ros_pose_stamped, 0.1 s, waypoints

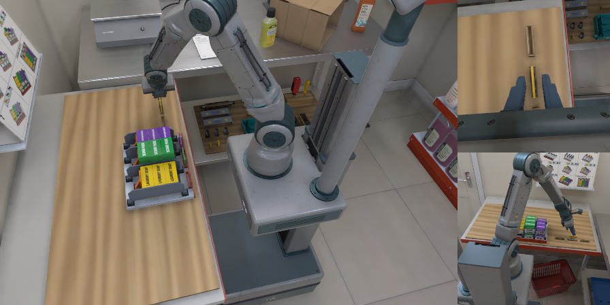R 377 -364 85, 0 -47 -88, -100 -1 1, 24. Base. Camera 379 640 918, -18 -62 -77, -97 23 4
pose: {position: {x: 0.3772, y: -0.3638, z: 0.0847}, orientation: {x: 0.691, y: -0.682, z: 0.169, w: 0.172}}
gripper: {position: 0.0237}
base: {forward: 0.0000, left: 0.0000, turn_left: 0.000}

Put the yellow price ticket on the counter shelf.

pose: {position: {x: 0.3795, y: -0.3624, z: 0.0491}, orientation: {x: 0.691, y: -0.682, z: 0.168, w: 0.172}}
base: {forward: 0.0001, left: 0.0001, turn_left: -0.001}
